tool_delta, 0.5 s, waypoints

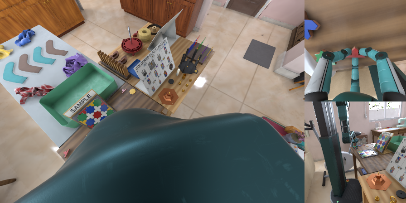R -314 805 -151, 0 100 0, 98 0 20, 20, tips 0 -21 153, 18 10 153, -11 7 153. Base. Camera 820, 0 91 41, 100 0 0

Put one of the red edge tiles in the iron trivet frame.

R500500500500500500480t500510496i488493495m512493493 B500500500
